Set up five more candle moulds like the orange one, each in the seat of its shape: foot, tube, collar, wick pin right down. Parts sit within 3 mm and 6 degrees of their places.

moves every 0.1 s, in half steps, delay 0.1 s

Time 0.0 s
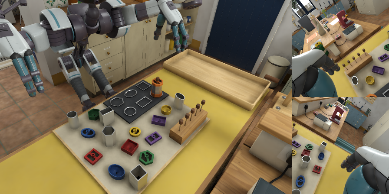C540 R418591375500600500566500425119t521486652i530630654m506630655e313608411 L531592451500600500433500575119t521514652i530370654m506370654e572571565

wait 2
R504500499
R510502498501500497500
R516502496502500495500
R521504494502500493500
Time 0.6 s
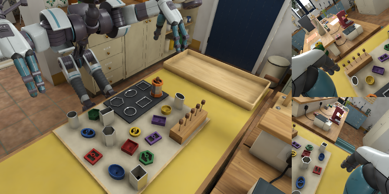C540 R420591374501600501566500425119t521486652i530630654m506630655e314608411 L531592451500600500433500575119t521514652i530370654m506370654e572571565

R526504494503500490500e500496500
R534504493502500488500
R538504492503500486500
R546508491505500485500e507500495
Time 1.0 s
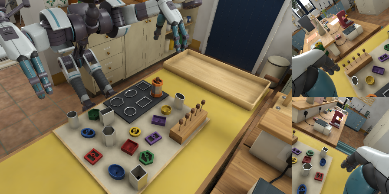C540 R427592373509600502566496425119t521486652i530630654m506630655e315608410 L530591451500600500433500575119t521514652i530370654m506370654e572571565

R551506488506502483500e505496496
R556506489507502480500
R558506490506500478500
R564506488508500477500e510504492
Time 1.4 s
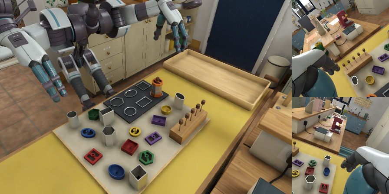C540 R441593371524597508565490424119t521486652i530630654m506630655e318608408 L531591451500600500433500575119t521514652i530370654m506370654e572571565

R566506487509502475500e512498493
R570504487511504474500e509496494
R575502488512502471500e510496494
R576504492514502469500e514500492
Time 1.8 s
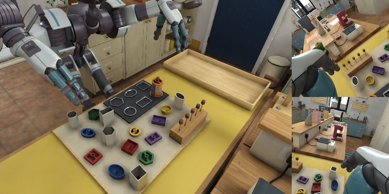C540 R454593369539591515562486423119t521486652i530630654m506630655e321608406 L531591451500600500433500575119t521514652i530370654m506370654e572570565

R577506493517504467500e514502492
R580506501525504466500e512500493
R581506514537502464500e514502492
R581506531551502461500e516508492
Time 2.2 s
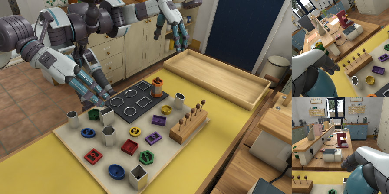C540 R474594371561572533557489418119t521486652i530630654m506630655e325608404 L531592451500600500433500575119t521514652i530370654m506370654e572570565

R574504542566502459500e512512493
R565500545577502461500e507514495
R555496541582504463500e507510497
R548492530586506466500e509510496
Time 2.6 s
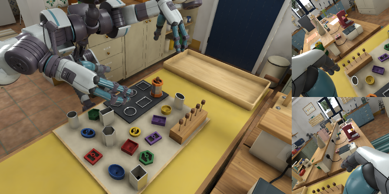C540 R487592380574534557556515418119t521486652i530630654m506630655e327610403 L531592451500600500433500575119t521514652i530370654m506370654e572571565

R541492516589508469500e509510496
R537498501595510474500e507518495
R534500482597514475500e509516494
R528514468601516478500e511516496
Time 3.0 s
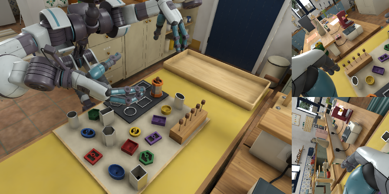C540 R495589381580479556557554438119t521486652i530630654m506630655e329613402 L531592451500600500433500575119t521514652i530370654m506370654e572571564

R522522453603518479500e507512497
R517534440604522481500e509512496
R516548425606524480500e515516494
R515536412607528477500
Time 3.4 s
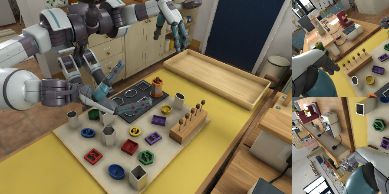C540 R499593367579440511561577481119t521486652i530630654m506630655e331616401 L530591451500600500433500575119t521514652i530370654m506370654e572571565

R515514402607532471500
R516480397604536464500
R515456402600536459500e553480477
R512444411595536456500e560468477
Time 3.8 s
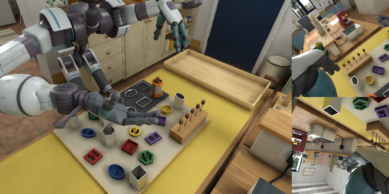C540 R502591343558439446579559518119t521486652i530630654m506630654e340617397 L530592451500600500433500575119t521514652i530370654m506370654e572571565

R509450424594534455500e565468479
R508460439591534453500e565468481
R508476454589532454500e566470483
R510490470588532455500e565468485
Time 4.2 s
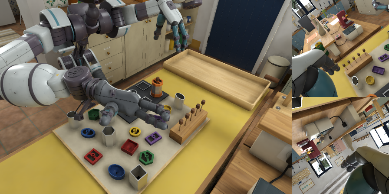C540 R502586327525477406596515522119t521486652i530630654m506630654e353611393 L530592451500600500433500575119t521514652i530370654m506370654e572571565

R512496487588534455500e564466488
R512504504585534458500e563464490
R510512513582536462500e562462493
R505520517576538464500e554462496
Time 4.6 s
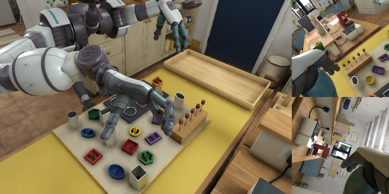C540 R503591327500540408597476490119t521486652i530630654m506630654e366604391 L531591451500600500433500575119t521514652i530370654m506370654e572571565

R501532513569540467500e544472498
R496536506559540468500e540470499
R493538503551542471500e530472501
R487534501547544473500e529470502
